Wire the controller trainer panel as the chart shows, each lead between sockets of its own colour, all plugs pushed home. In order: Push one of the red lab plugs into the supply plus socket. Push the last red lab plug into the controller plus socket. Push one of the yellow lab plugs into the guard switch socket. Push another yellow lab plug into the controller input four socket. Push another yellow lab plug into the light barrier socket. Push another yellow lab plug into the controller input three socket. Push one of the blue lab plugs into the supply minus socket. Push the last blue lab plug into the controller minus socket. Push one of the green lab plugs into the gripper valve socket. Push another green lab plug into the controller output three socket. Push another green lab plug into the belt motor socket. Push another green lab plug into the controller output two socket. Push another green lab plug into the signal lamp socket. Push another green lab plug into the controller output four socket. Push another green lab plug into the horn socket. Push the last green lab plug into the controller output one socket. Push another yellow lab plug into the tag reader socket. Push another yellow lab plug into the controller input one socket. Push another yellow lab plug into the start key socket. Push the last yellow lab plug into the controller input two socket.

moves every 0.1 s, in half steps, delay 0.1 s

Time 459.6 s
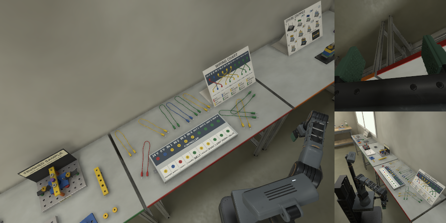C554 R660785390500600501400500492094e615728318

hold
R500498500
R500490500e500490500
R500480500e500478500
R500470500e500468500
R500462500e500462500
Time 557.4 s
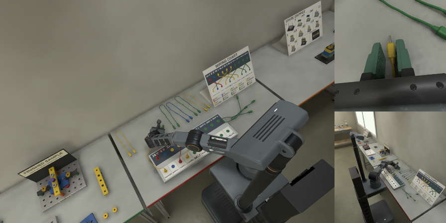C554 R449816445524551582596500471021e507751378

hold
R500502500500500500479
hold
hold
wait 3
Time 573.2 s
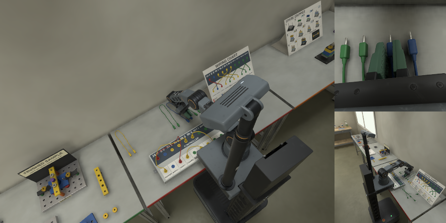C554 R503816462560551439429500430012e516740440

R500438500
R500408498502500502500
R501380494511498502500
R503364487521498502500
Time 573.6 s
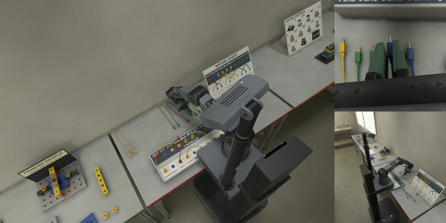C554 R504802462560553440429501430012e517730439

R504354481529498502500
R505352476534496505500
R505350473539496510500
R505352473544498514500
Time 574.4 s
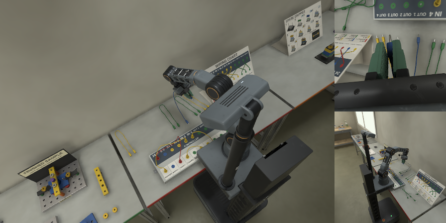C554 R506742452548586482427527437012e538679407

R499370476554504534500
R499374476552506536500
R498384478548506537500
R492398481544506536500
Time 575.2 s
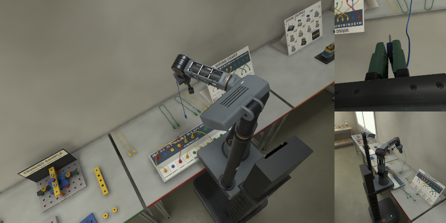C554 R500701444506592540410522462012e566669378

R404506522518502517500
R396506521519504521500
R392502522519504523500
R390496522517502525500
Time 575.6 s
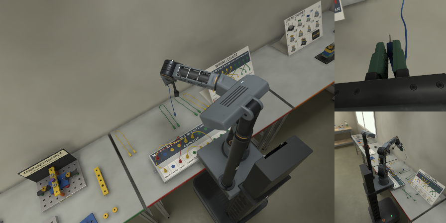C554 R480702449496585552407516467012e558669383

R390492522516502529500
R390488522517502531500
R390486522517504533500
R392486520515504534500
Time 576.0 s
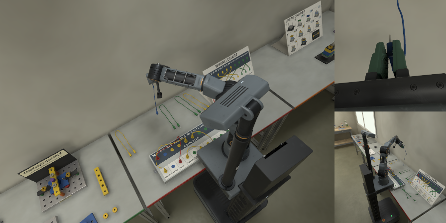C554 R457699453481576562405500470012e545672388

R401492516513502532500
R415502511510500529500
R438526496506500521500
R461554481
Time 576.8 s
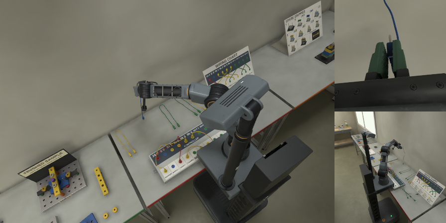C554 R436717447465567566407482470012e533676390

R531618420489488488500
R534614416491488487500
R535610411491486487500
R536606409489484486500
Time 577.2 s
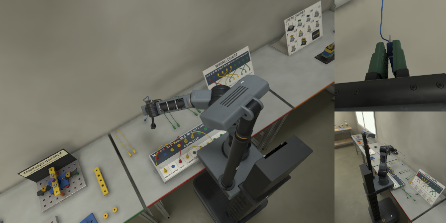C554 R443742430466573559408488463012e536674386

R538600405489482486500
R536588409491482487500
R525554442494488493500
R510520480497496496500
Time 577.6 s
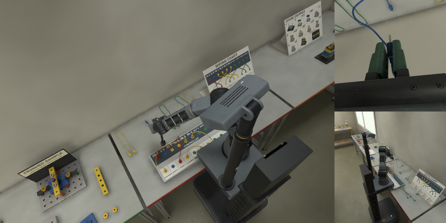C554 R450762411466580550413493452012e536674382

hold
hold
hold
hold
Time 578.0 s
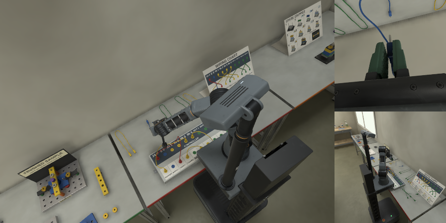C554 R450762410467580549413494452012e536674381

hold
R498498500
hold
hold
hold
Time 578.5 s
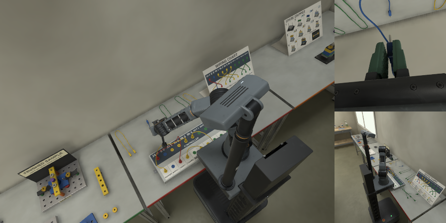C554 R450762410467580549413494452012e536674381

B496500500
B484500500
B468500500
B455500500
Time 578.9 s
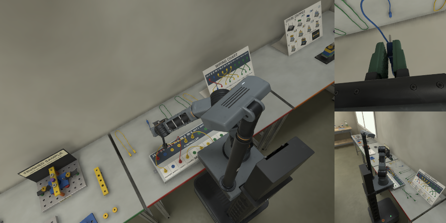C554 R452763407467581549413494452012e537674379

B452500500
B457500500
B470500500
hold
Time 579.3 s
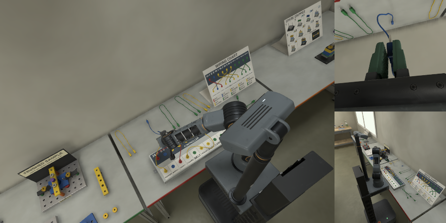C554 R462762390467580550413494452012e547674363

hold
hold
hold
hold
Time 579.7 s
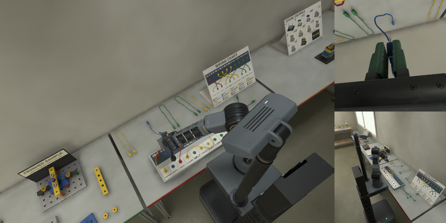C554 R462762390467580549413494452012e548674360

hold
hold
hold
hold
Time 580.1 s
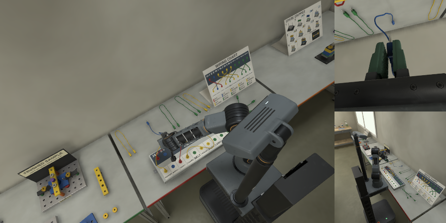C554 R462762389467580549413494452012e548674360

hold
R500524500
R501550496
R508576480500496498500
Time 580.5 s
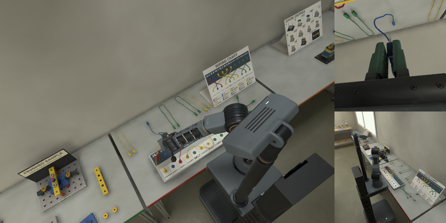C554 R462765389467580549413494452012e547675360

R520584459499492496500
R535568430496488493500
R544544405496486491500
R550530394496484491500
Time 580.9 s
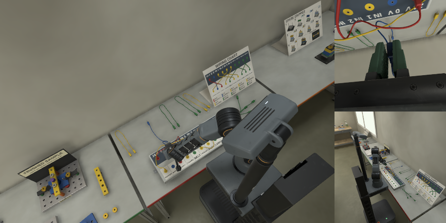C554 R467780379467582546416496446012e541678358

R547534401496484489500
R521556441496486491500
R493576487497492495500
R482570514
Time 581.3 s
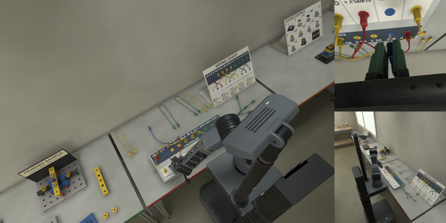C554 R474790362468585542422500438012e540678351

R487546517498498498500
R494520509
hold
hold
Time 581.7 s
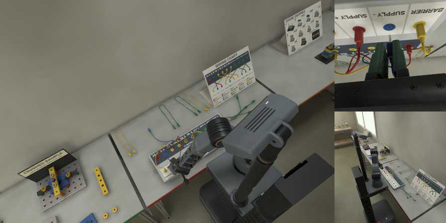C554 R471799365468586540422500437012e531684351

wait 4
R502500500
hold
hold
hold
R500510498500500502500
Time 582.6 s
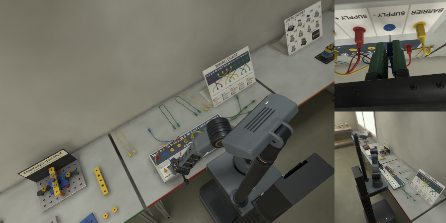C554 R471799365468586540422500437012e531684351

R499518496
R500520498
R500514500
R500514502
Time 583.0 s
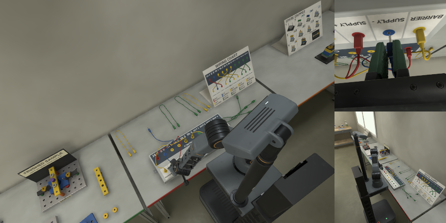C554 R471801364467585540422500437012e529686351

R500512500
R500510500
R500510500498500500500
hold
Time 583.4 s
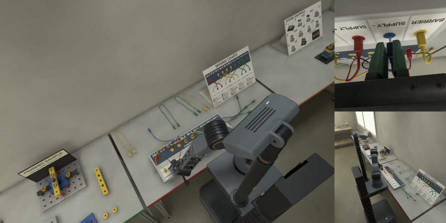C554 R471803364467585541422500437012e528687350

hold
R500502500
R500494500
R498494502
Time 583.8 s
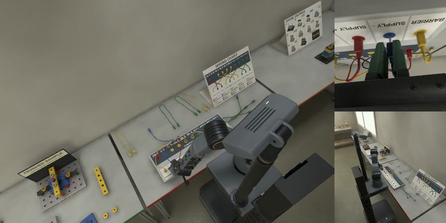C554 R471802364466585541422499437012e528686350

R497494507
R497500505
R498506502
R500510500
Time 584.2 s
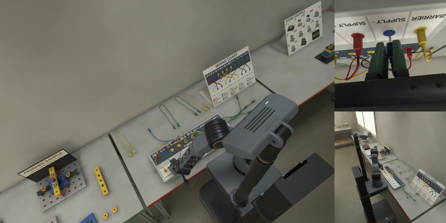C554 R471802365466585540422499437012e529686351

R500512500
hold
hold
R498502500
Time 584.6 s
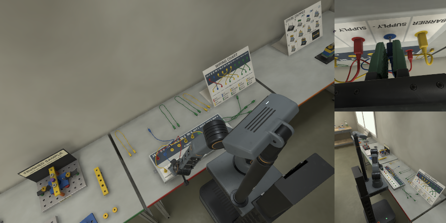C554 R471804365467585540422499437012e527687351

hold
R498502500
R498510500
R498518500
R498522500
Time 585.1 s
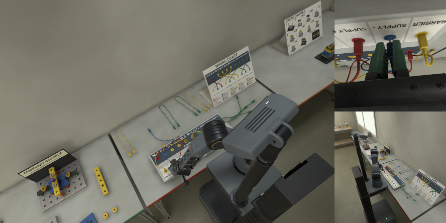C554 R471804365467585540422499437012e527687351

R498520500
R498518500
hold
hold
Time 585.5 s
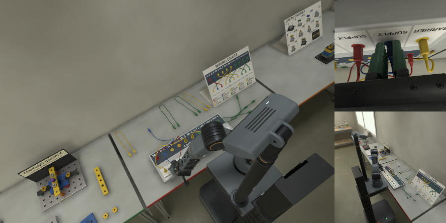C554 R471806365466585541422499437012e525689350

R498500500500500500500
hold
hold
hold
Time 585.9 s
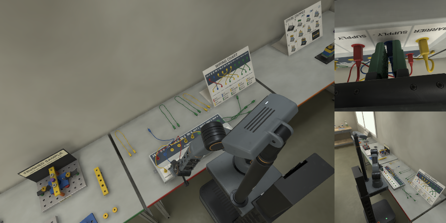C554 R471806365466585541422499437012e525689350

R498502500500500500515
R498502500500500500512
hold
hold
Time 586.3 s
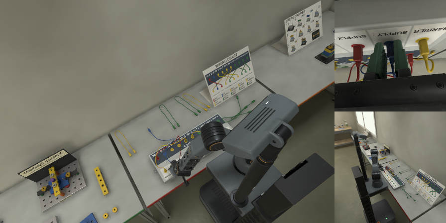C554 R470807365466585541422499437020e525689350

R500498500500500500508
R503480495500498500500
R504458491502498500500
R506426491510492498500
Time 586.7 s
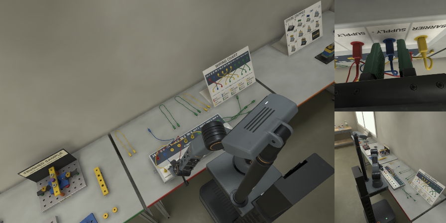C554 R471804365466585541423499437028e526688350

R505398495519486494500
R497388513530476486500
R486396533540468477500
R474414552549466472500
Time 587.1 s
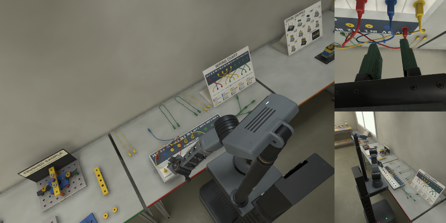C554 R471784365466580550432515428032e539679351

R466428562553466469500
R461440567552466465500
R461446569552468463500
R461456569548470457500
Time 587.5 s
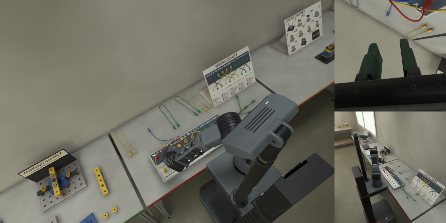C554 R464769378469566568459555427032e541678353

R461466567548470454500
R461480567543472450500
R461488567541472449500
R460494565536472446500
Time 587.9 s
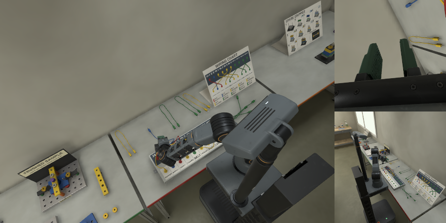C554 R456763392473552581497583445032e535681355

R458500566533470444500
R457508568531470443500
R457512568527468441528
R458518566525466442500
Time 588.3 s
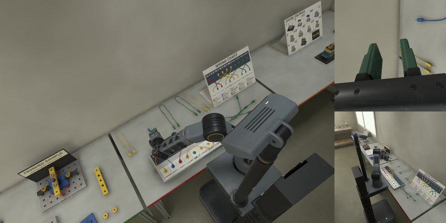C554 R448763406475543587542585469032e527687360

R458526566523464442500
R456536564521462443500
R454544565517462443500
R456554562515460446500
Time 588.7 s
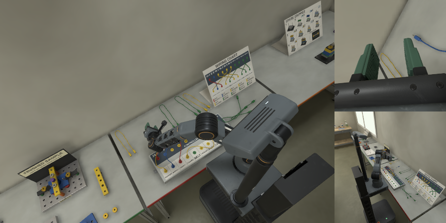C554 R439769420471541586578562497047e519695366

R458562562513458446500
R459572559513454446500
R461582559514452448500
R470596551511456453500
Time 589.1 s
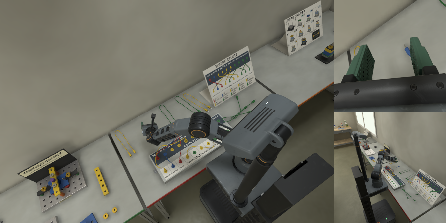C554 R430782433463546581592526528060e513705374

R478604543510462459500
R487590527507472474500
R495566513503484487500
R498536502
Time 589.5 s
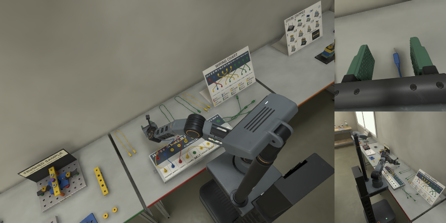C554 R425801441457551574587501550060e508719382

hold
hold
hold
R502512500498496500461
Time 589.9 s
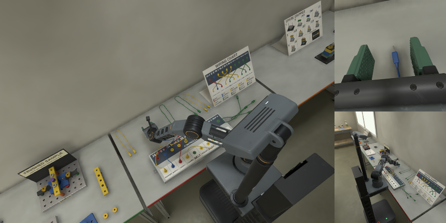C554 R425804441456551574586500551060e507722383

R504526499498492500500
R506534501498492498500
R504534501500492500500
R502534500500494500500
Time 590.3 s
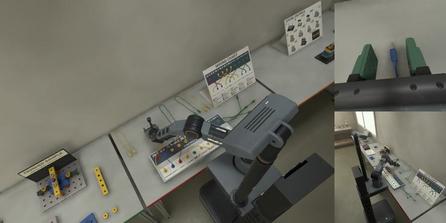C554 R426809441453552571583500555044e507724384

R502534498
R500528498
R500518500
R500510500
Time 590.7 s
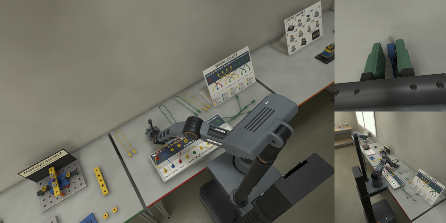C554 R426815441451552570582500557021e506728385

hold
hold
R500500500500500500479
hold
hold
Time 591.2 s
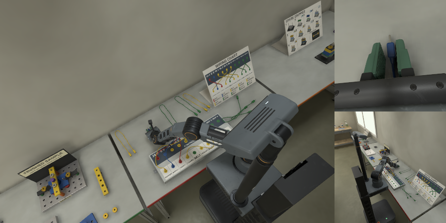C554 R426816441451552570582500557021e506729385

hold
hold
hold
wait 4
R500470500
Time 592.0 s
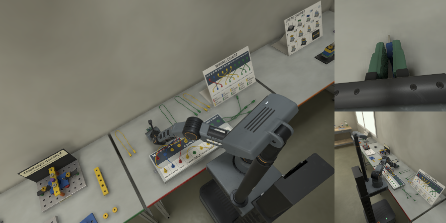C554 R426816441451552570582500557012e506730385

R498436502500502500500
R498400500502506502500
R502384498506512499500
R508372490507520496500
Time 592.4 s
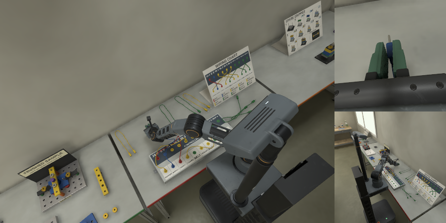C554 R426801441453551572584500555012e508721384

R517372482505526495500
R529382474500534488500
R538398466492540481500
R541424459481540475500
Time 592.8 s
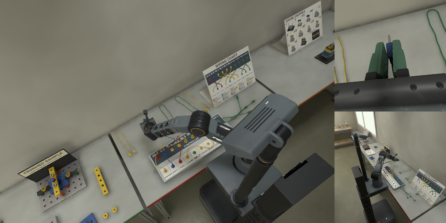C554 R431776437471552581593494537012e513706377

R540450457468536472500
R535474454457528470500
R533490452449522472500
R529502453446514474500
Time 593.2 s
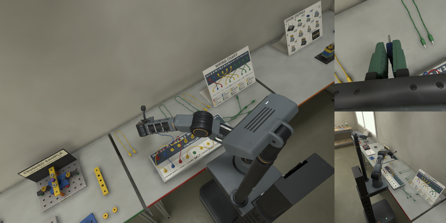C554 R438767427501573568597482518012e515702374

R526508456444508477500
R524516456442504477500
R519524455439500480500
R518534458437496482500
